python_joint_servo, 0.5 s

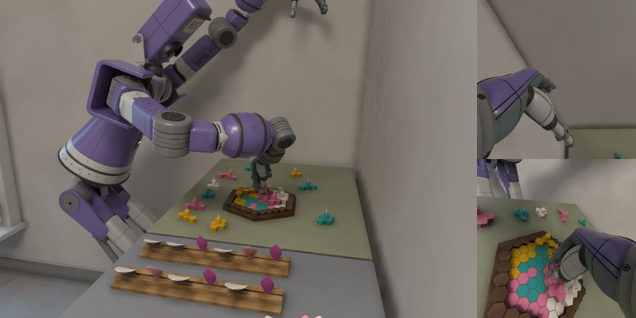R joints 101 53 -75 86 115 -81 -85, 487 -205 855, 2 2 -100, -38 93 1, 7, tips 15 36 124, 24 57 126, 6 59 125, -10 41 59. L joints 156 7 -40 29 42 -98 30, 634 136 1399, 22 -21 -95, -96 -22 -17, 96, tips 15 12 123, 21 -106 124, 4 -106 125, -13 -107 122. Torso joints 370. Base. Camera 507 -1271 1251, -8 96 -27, 100 9 1
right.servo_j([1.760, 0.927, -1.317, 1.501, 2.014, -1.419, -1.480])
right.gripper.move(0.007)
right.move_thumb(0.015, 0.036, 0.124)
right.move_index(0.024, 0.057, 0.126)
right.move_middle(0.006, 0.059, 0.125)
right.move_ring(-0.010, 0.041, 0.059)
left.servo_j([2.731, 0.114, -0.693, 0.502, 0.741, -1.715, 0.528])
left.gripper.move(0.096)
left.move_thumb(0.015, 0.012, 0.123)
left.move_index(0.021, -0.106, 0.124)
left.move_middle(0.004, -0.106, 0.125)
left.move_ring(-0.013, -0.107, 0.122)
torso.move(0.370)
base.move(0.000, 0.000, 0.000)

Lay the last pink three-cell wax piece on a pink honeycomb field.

right.servo_j([1.744, 0.916, -1.319, 1.481, 2.005, -1.410, -1.496])
right.gripper.move(0.000)
right.move_thumb(0.016, 0.042, 0.123)
right.move_index(0.023, 0.053, 0.124)
right.move_middle(0.007, 0.057, 0.125)
